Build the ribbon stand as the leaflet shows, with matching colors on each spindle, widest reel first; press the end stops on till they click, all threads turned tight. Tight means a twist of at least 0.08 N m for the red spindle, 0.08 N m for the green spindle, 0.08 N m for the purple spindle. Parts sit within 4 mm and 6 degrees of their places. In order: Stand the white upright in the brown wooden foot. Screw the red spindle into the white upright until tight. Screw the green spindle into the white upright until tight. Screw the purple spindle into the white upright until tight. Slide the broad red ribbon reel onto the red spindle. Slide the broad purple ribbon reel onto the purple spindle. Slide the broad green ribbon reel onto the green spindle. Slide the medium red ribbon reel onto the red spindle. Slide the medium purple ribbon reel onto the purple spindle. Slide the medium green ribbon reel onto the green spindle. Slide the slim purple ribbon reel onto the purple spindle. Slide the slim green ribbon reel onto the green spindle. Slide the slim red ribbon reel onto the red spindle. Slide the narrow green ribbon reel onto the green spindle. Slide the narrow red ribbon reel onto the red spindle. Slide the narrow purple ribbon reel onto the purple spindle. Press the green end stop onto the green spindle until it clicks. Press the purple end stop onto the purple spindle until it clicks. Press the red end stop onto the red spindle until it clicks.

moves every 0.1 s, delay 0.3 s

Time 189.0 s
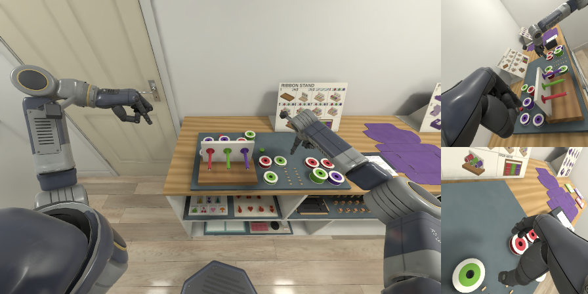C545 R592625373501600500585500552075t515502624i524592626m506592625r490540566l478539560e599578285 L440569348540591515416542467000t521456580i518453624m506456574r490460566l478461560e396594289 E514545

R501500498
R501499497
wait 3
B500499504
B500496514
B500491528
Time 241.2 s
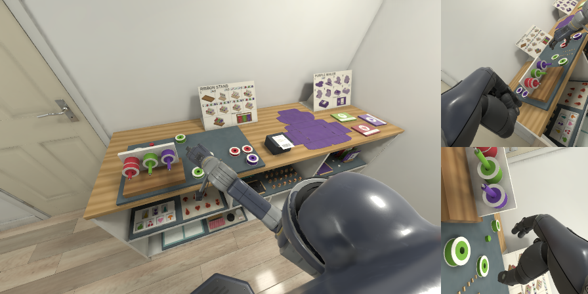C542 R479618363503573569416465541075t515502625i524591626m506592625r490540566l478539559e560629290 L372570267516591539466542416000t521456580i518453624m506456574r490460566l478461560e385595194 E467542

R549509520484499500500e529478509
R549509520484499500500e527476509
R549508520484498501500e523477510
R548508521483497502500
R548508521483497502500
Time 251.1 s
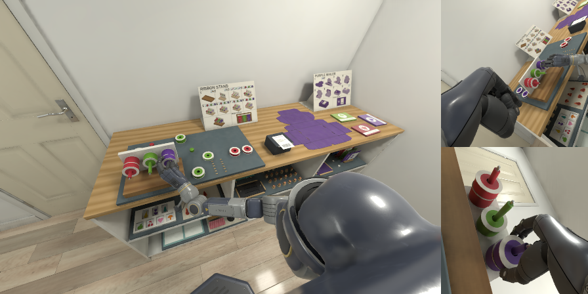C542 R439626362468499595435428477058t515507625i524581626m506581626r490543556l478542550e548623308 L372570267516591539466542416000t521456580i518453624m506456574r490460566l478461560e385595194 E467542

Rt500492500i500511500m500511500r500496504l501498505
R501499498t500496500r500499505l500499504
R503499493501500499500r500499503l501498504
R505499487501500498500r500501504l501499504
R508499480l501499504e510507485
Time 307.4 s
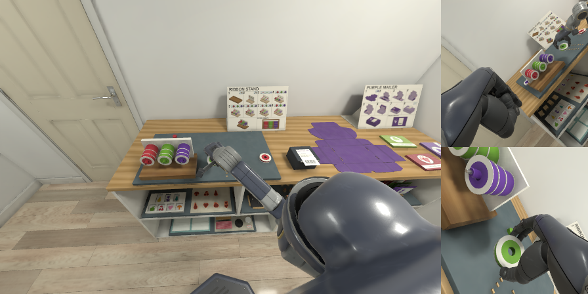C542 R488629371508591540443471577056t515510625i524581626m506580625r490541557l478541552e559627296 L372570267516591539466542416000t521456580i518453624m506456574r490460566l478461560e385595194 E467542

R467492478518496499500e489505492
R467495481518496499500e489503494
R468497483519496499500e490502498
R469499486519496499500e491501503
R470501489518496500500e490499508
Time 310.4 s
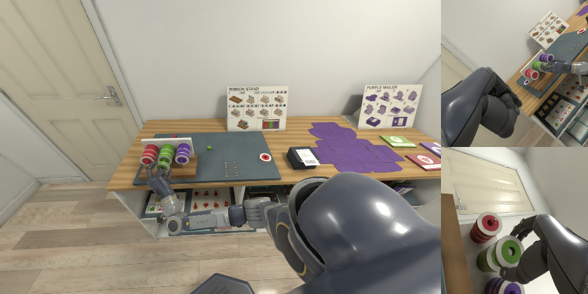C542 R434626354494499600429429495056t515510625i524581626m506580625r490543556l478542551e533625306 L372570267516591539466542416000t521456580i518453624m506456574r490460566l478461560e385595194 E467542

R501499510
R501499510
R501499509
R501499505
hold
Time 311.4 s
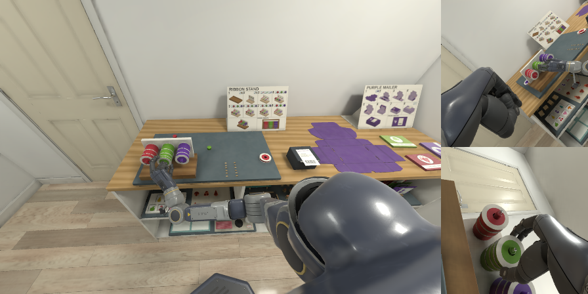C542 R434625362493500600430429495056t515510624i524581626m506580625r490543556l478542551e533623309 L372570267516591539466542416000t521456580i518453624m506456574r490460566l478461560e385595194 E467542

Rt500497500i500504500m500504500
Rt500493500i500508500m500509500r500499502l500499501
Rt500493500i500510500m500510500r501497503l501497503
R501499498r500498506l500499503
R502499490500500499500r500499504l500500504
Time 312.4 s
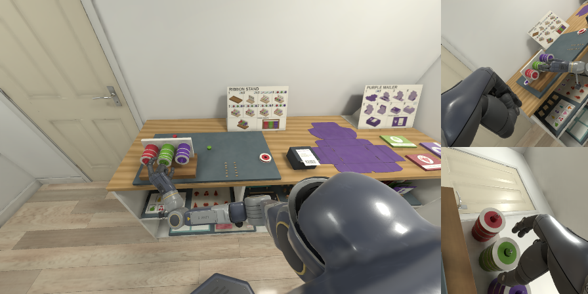C542 R434626355493500600430429495079t515499624i524594626m507593625r490540562l479539557e534625306 L372570266516591539466542416000t521456580i518453624m506456574r490460566l478461560e385595194 E467542

R531484502486505496500t500506500i500497500m500497500e527508482
R535483505484506496500t500499500i500499500m500501500
R536483506484506497500m500501500
R537485508484506498500t500498500i500501500
R538487510484506498500
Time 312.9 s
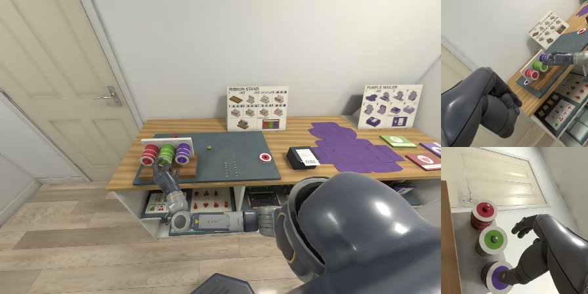C542 R445621353499517599426434511072t515504625i524591625m506591625r490540566l479539559e543628300 L372570267516591539466542416000t521456580i518453624m506456574r490460566l478461560e385595194 E467542

R539489511484506498500e510501491
R541492513483507499500e509499497
R542494515483507500500e508498500
R543496516483507501500e509496504
R544498518483506501500
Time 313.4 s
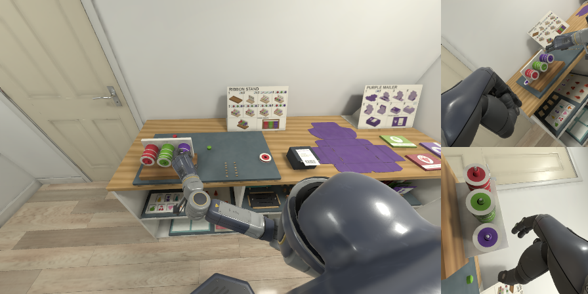C542 R465615358511546588426445539075t515502625i524592626m506592625r490540566l479539559e552631289 L372570267516591539466542416000t521456580i518453624m506456574r490460566l478461560e385595194 E467542

R546500519483506502500
R547502520483506503500
R548504521483505503500e521489511
R549505521483503504500e524486510
R549507521484502504500e525486507
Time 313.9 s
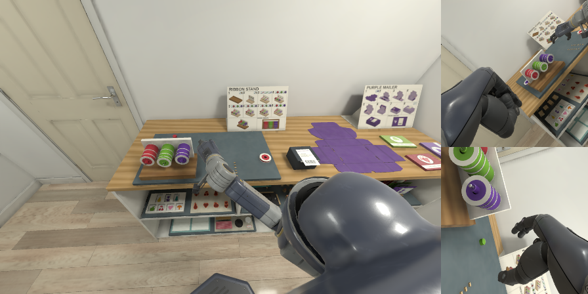C542 R490615368519572566433460563075t515502625i524592626m506592625r490540566l479539559e558629291 L372570267516591539466542416000t521456580i518453624m506456574r490460566l478461560e385595194 E467542

R549509521485502505500e524486505
R549509521485501505500
R549509520485499505500
R549511519486497505500
R550511518487496506500
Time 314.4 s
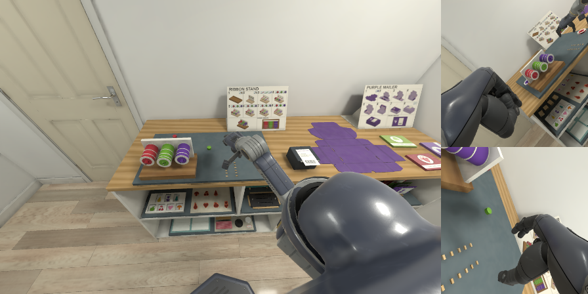C542 R516620379517590540439477576075t515502625i524592626m506592625r490540566l479539559e571622295 L372570267516591539466542416000t521456580i518453624m506456574r490460566l478461560e384595194 E467542

R550511517487495505500
R550512515487494505500e518478511
R547512514488492504500
R544510512490491504500
R534507508492493503500
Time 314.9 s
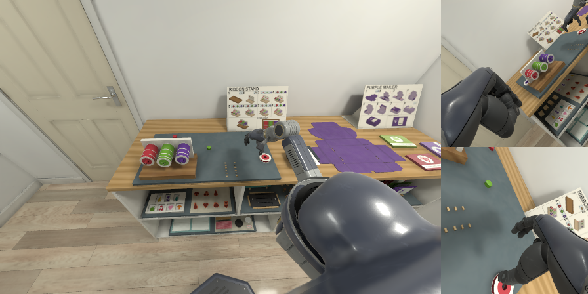C542 R543626389506599516435492575075t515502625i524592626m506592625r490540566l479539559e581613298 L372570267516591539466542416000t521456580i518453624m506456574r490460566l478461560e384595194 E467542

R523504505495495501500
R512502502497497500500
hold
hold
hold
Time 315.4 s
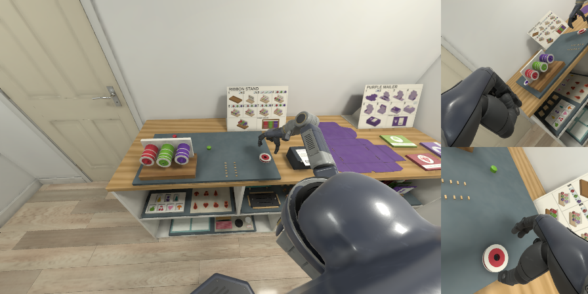C542 R562631394500600500426500567075t515502625i524592626m506592625r490540566l479539559e586602306 L372570267516591539466542416000t521456580i518453624m506456574r490460566l478461560e384595194 E467542

hold
hold
R500500498
hold
R500500499
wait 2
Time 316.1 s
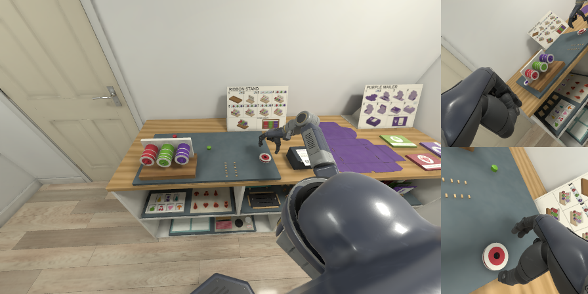C542 R562631394500600500426500567075t515502625i524592626m506592625r490540566l479539559e587602305 L372570267516591539466542416000t521456580i518453624m506456574r490460566l478461560e384595194 E467542

R499511500
R499524500
R500531500
R500531500501500500500t500502500i500496500m500496500e495509495
R500524499t500503500m500495500
R500516499t500503500i500495500m500495500
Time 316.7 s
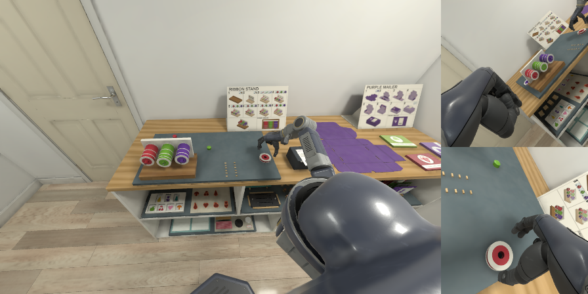C542 R562638394500600500426500567075t515502625i524592626m506592625r490540566l479539559e585604305 L372570267516591539466542416000t521456580i518453624m506456574r490460566l478461560e384595194 E467542

R500508499t500503500i500495500m500495500
R500502499t500503500i500495500m500495500
Rt500503500i500495500m500495500
R500500499t500503500i500495500m500495500
Rt500503500i500495500m500495500
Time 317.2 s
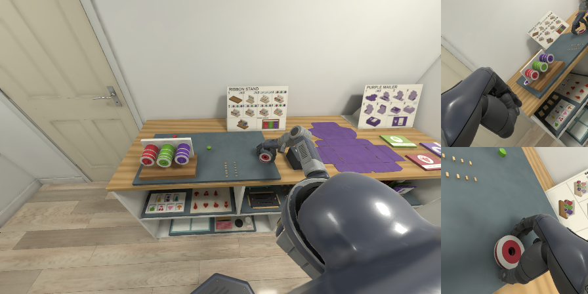C542 R561648394500600500426500567064t515506625i524585625m506585625r490540566l479539559e583608303 L372570267516591539466542416000t521456580i518453624m506456574r490460566l478461560e384595194 E467542

Rt500502500i500499500m500499500
Rt500510500i499496500m500496499r500501499l500500499
Rt501519498i499493499m500493498r500500497l500500497
R501498499t501521498i499491499m500491498l501500497
R501493499t501521498i499489499m500489498r500500497
R499488498i499488499m500488498r500500497l501501498
R490486494504501500500l500500498
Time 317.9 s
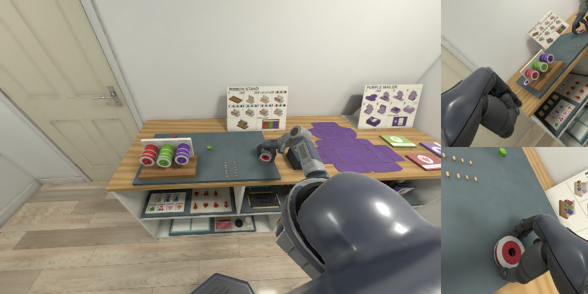C542 R561648394500600500426500567056t515510625i524581625m506581625r490540563l479539557e583608303 L372570267516591539466542416000t521456580i518453624m506456574r490460566l478461560e384595194 E467542

R479486489507502499500t501521498r500500497l500500498
R467484484510503498500t501522497l500500498
R459481480513503498500r500501497l500501498e490523473
R456480478514503498500e487522474
R455480478514502498500
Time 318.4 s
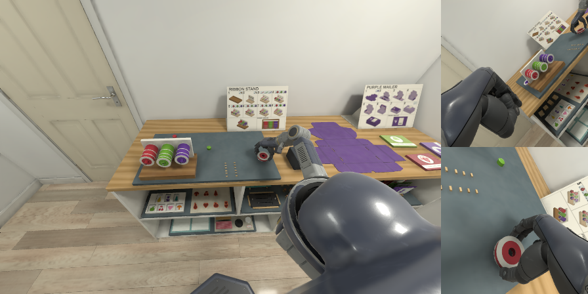C542 R555642391501600508427496568056t515509625i524580626m507580625r490540559l479539554e583611299 L372570267516591539466542416000t521456580i518453624m506456574r490460566l478461560e384595194 E467542

R454481479514501498500r500501499l500501499
R453482479513501498500
R453482479512500498500
R453484479512500498500r499501499l500501499e474515487
R453486480513500499500e472514486
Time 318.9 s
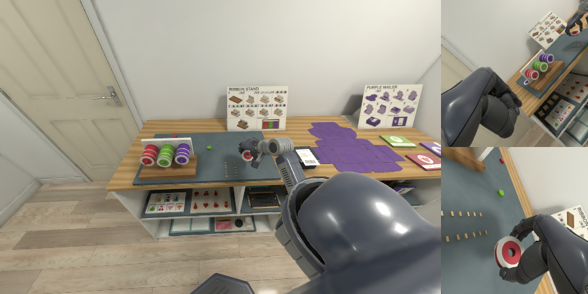C542 R530631381506594534430480568056t515509625i524580626m507580625r490541557l478541552e574623286 L372570267516591539466542416000t521456580i518453624m506456574r490460566l478461560e384595194 E467542

R453486480513499499500e470513485
R453487480512498499500
R453489480512498499500
R453491481513498500500
R452492482513498500500
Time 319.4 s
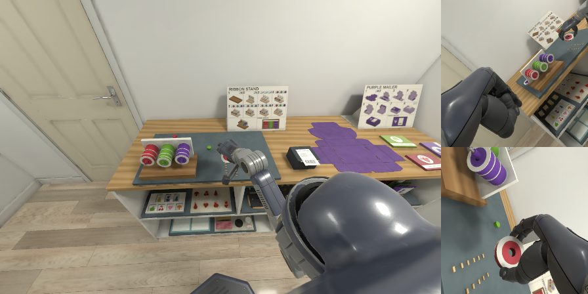C542 R504622370508583555429466561056t515509625i524580626m507580625r490542556l478542551e558632277 L372570267516591539466542416000t521456580i518453624m506456574r490460566l478461560e384595194 E467542

R452494483513498500500
R452496483513497500500
R452498484514497501500
R451500485515497501500
R451502486515497501500
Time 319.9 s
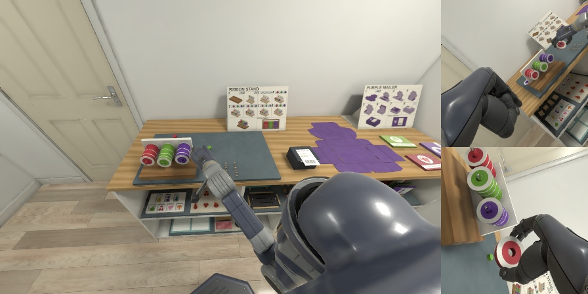C542 R474617360505566575426452547056t515509625i524580626m507580625r490542556l478542551e544635269 L372570267516591539466542416000t521456580i518453624m506456574r490460566l478461560e385595194 E467542

R450503487516497502500
R450505487516497503500e484490546
R450507487517497503500e476487545
R452509489518497503500
R454511491518498503500
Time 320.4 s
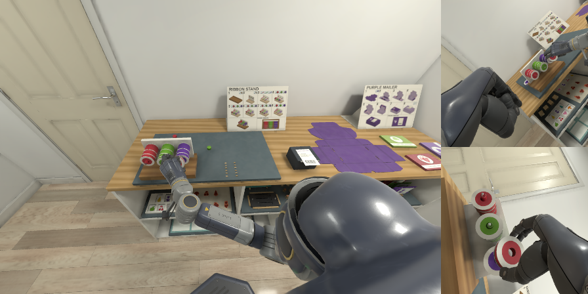C542 R445618352500541591425439527056t515509625i524580626m507580625r490542556l478542551e541632290 L372570267516591539466542416000t521456580i518453624m506456574r490460566l478461560e385595194 E467542

R457513493517498503500
R461513494517498503500
R470511496514499502500
R479509499510500501500
R490505506
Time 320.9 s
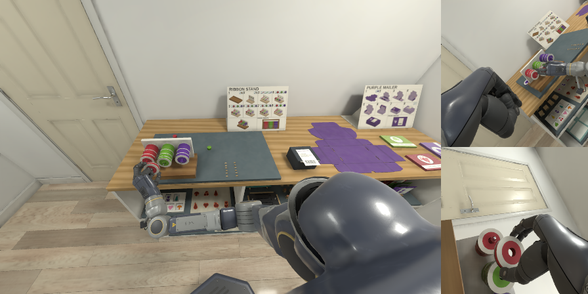C542 R422623348495512599428431505056t515509625i524580626m507580625r490542556l478542551e525626303 L372570267516591539466542416000t521456580i518453624m506456574r490460566l478461560e385595194 E467542

R498501512501500500500
R502499510
hold
hold
hold
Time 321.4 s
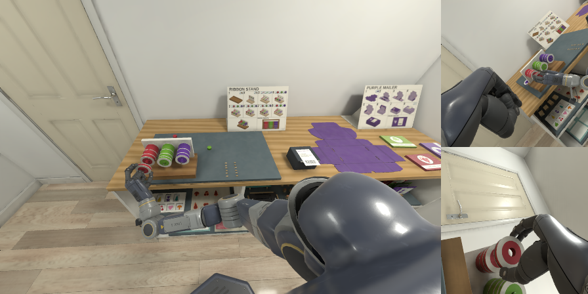C542 R414626351495498600429429495056t515509625i524580626m507580625r490542556l478542551e511620305 L373570267516591539466542416000t521456580i518453624m506456574r490460566l478461560e385595194 E467542

hold
hold
R503499500
hold
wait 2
R501500504
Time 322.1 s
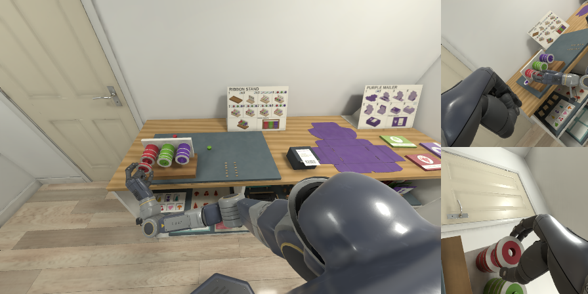C542 R414625351495499600429429496056t515509625i524580626m507580625r490542556l478542551e511620306 L372570267516591539466542416000t521456580i518453624m506456574r490460566l478461560e385595194 E467542

R500500509501499500500
R500499510
R501500510
R501500511
R501498511
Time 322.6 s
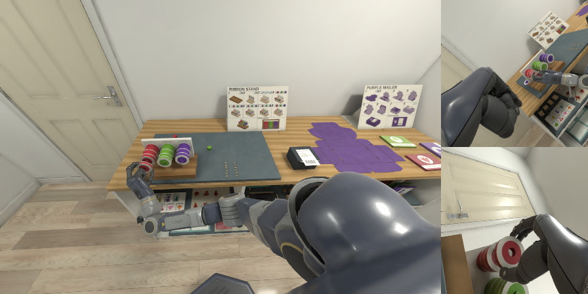C542 R414626353494498600429429495056t515509625i524580626m507580625r490542556l478542551e511619306 L372570267516591539466542416000t521456580i518453624m506456574r490460566l478461560e385595194 E467542

R501498511
R501499510
R501499506
hold
hold
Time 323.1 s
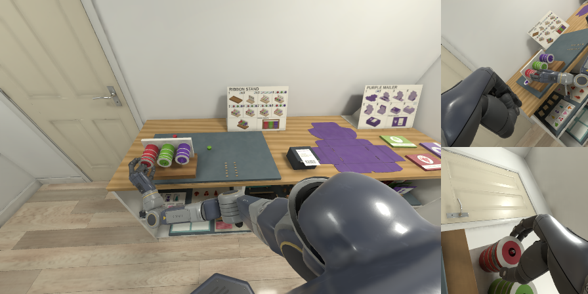C542 R413626359494498600429429494056t515509625i524580626m507580625r490542556l478542551e510618308 L372570267516591539466542416000t521456580i518453624m506456574r490460566l478461560e385595194 E467542

hold
R501500500500500502500t500516499i499492499m500492498r500501500
R501501500500500503500t500506500i500497500m500497500
Rt500499500i500501500m500501500r500499500
Rt501498500i500502500m500502500r500499500
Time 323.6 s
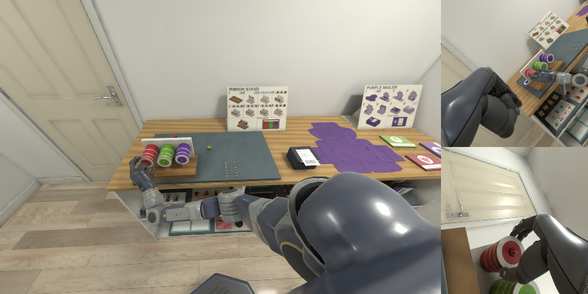C542 R413625361494498600430429494056t515509624i524580626m507580625r490542556l478542551e510617309 L372570267516591539466542416000t521456580i518453624m506456574r490460566l478461560e385595194 E467542

Rt501497500i500503500m500503500
R502499500t501496500i500504500m500504500
Rt500491500i500512500m500512500r500500503l500498504
R501499497t500494500m500510500r500499503l500499503
R502499490501500499500t500497500r500499507l501498506
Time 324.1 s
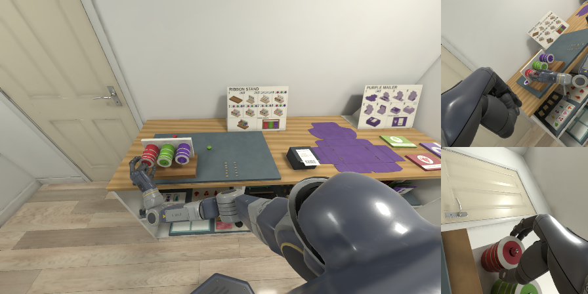C542 R413626361494498600431428494062t515506624i524583626m507583625r490542556l478542551e509617308 L372570267516591539466542416000t521456580i518453624m506456574r490460566l478461560e385595194 E467542

R503499482500500498500l501500503
R503500478t500501500l500500503
R503499479500500499500t500503500i500498500m500498500r500500503l500499503
R505495487496498497500t500505501i499498500m500497500
R508491496490497496500t500502500m500499500
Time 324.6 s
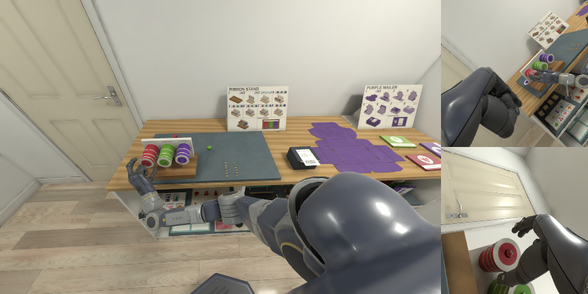C542 R414626354494498600430429494080t515499625i524594626m507594625r490541563l478540557e511619306 L372570266516591539466542416000t521456580i518453624m506456574r490460566l478461560e385595194 E467542

R512488501486496495500t500505500i500498500m500497500l501500500
R514486502485495493500t500499500i500499500m500501500l501500500e528507501
R514486502485494493500t500498500m500501500
R513487502485494493500i500501500
R513488503485494493500
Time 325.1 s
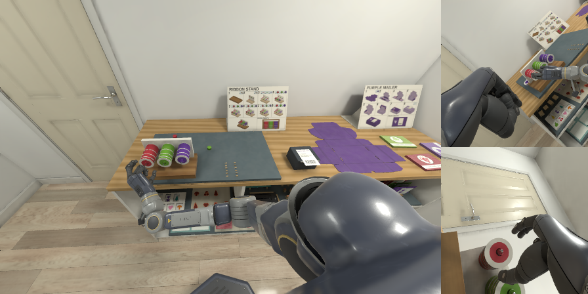C542 R418622351489518598423436503072t515504625i524591626m507591625r490540566l479539559e523624306 L372570267516591539466542416000t521456580i518453624m506456574r490460566l478461560e385595194 E467542

R514488504485493493500
R514488505486492493500
R514489506486492493500
R515491507485492493500
R514491507485492492500
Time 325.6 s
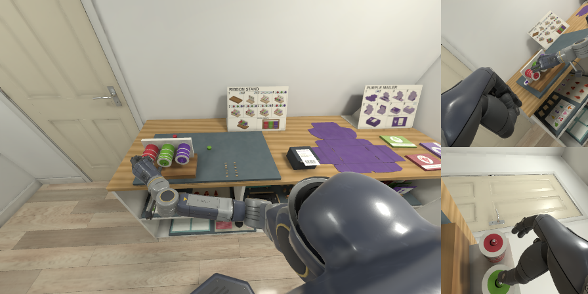C542 R424617353482544588415448509075t515502625i524592626m507592625r490540566l479539559e531625305 L372570267516591539467542416000t521456580i518453624m506456574r490460566l478461560e385595194 E467542

R514491507486491492500e513475532
R515492508486491492500e514471532
R515492509485491492500
R515492509485491492500
R515492510485491492500
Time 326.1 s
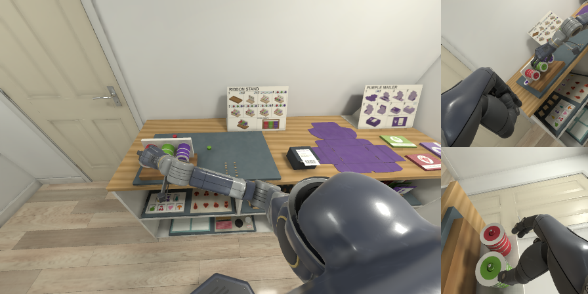C542 R431613356478568570407463506075t515502625i524592626m507592625r490540566l479539559e538617317 L372570267516591539466542416000t521456580i518453624m506456574r490460566l478461560e385595194 E467542

R515491511486491493500
R516491512486491493500
R516491513486491492500
R516491514486490492500
R516491514486490492500
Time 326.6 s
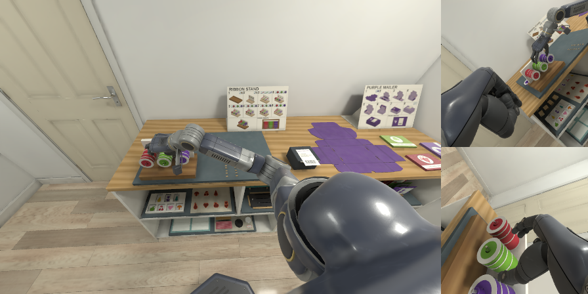C542 R439609362480588543402480496075t515502625i524592626m507592625r490540566l479539559e546598332 L372570266516591539466542416000t521456580i518453624m506456574r490460566l478461560e385595194 E467542

R517490515487490492500
R517489516487490492500e489473511
R518488518487490492500
R518488518488490492500
R515490516491492493500
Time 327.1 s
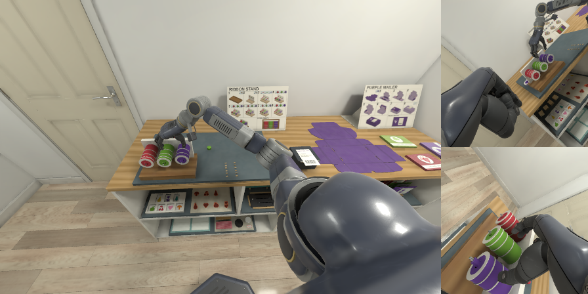C542 R448605369489597519402492483075t515502625i524592626m507592625r490540566l479539559e544588337 L372570266516591539466542416000t521456580i518453624m506456574r490460566l478461560e385595194 E467542

R511492512493494495500
R507495506496497497500
hold
hold
hold
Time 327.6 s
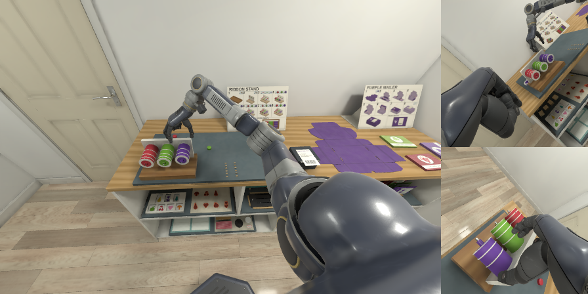C542 R455600377499600500405499469075t515502625i524592626m507592625r490540566l479539559e535574341 L372570266516591539466542416000t521456580i518453624m506456574r490460566l478461560e385595194 E467542

B503499502
B510496509
B521492517
B532488526
B541485532
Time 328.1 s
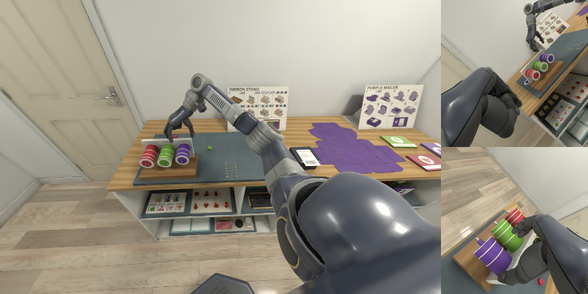C542 R455600377500600500405500469075t515502625i524592626m507592625r490540566l479539559e535573342 L372570267516591539466542416000t521456580i518453624m506456574r490460566l478461560e385596194 E467542

B546483537
B549482539
B549482540
B547484538
B541486533
